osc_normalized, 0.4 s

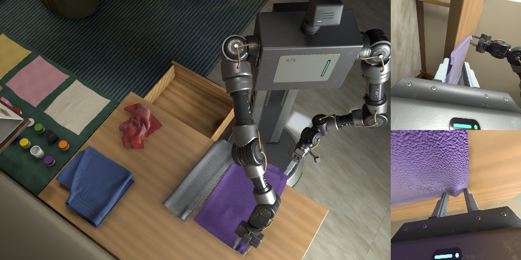R 693 -246 818, 48 -39 -78, 62 78 0, 37. L 357 -3 823, 74 -59 -31, 24 -20 95, 33. Base. Camera 965 -400 2482, -46 -1 -89, 2 100 -3

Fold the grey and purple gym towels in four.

[-0.015, -0.020, 0.001, 0.010, 0.009, -0.001, 0.50, -0.008, 0.000, -0.024, 0.000, 0.000, 0.000, 0.57, 0.000, 0.000, 0.000]
